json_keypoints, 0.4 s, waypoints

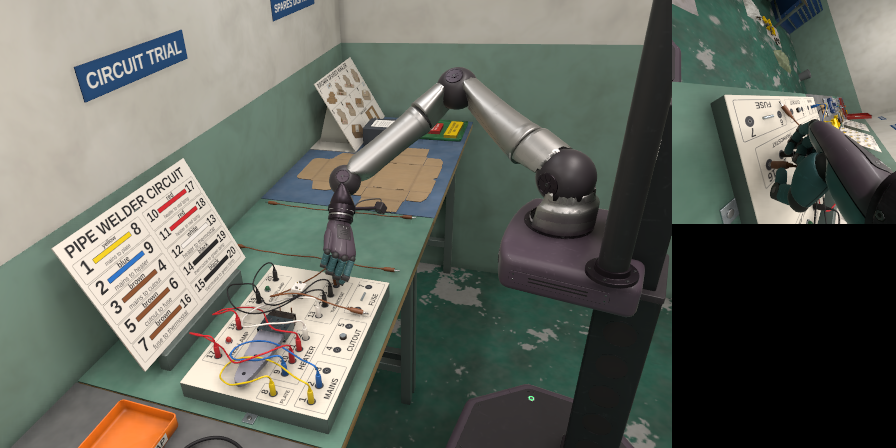R 505 213 842, 27 28 -92, -68 73 2, 12, tips 17 28 106, 17 66 108, 6 44 76, -10 41 67, -21 39 60. Base. Camera -59 1083 1591, 46 -73 -50, -86 -50 -7
{"arm": {"points": [473.0, 179.6, 953.3, 515.8, 201.1, 842.1, 494.1, 224.5, 842.9], "thumb": [17.4, 28.1, 106.4], "index": [17.5, 66.1, 107.8], "middle": [6.2, 44.1, 75.5], "ring": [-10.5, 40.9, 66.7], "little": [-21.4, 39.0, 59.7]}, "base": [0.0, 0.0, 0.000]}

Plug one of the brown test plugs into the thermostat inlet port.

{"arm": {"points": [495.9, 205.9, 970.2, 514.5, 200.6, 850.7, 494.5, 226.7, 850.9], "index": [17.2, 66.0, 107.6], "middle": [6.2, 44.1, 74.7], "ring": [-10.5, 39.9, 65.7], "little": [-21.2, 39.0, 59.8]}, "base": [-0.1, 0.5, 0.000]}
